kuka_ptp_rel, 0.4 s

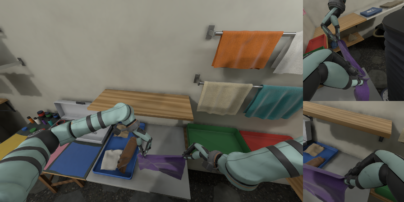R joints 96 65 -125 141 161 51 -35, 344 -96 298, -3 59 -81, 100 5 0, 0, tips 15 37 105, 18 44 106, 4 35 104. L joints 49 48 -51 106 131 -87 3, 333 85 296, -44 -2 -90, -5 100 0, 0, tips 14 -34 105, 18 -43 106, 3 -37 105. Torso joints 400. Base. Head 9 36. Camera 86 13 768, 80 12 -59, 15 -99 0

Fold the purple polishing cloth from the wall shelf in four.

R: PTP_REL {A1 -10.58, A2 1.40, A3 1.93, A4 -1.53, A5 -10.32, A6 -1.33, A7 4.12}
L: PTP_REL {A1 -6.06, A2 0.94, A3 0.30, A4 8.17, A5 -13.86, A6 5.87, A7 -0.84}
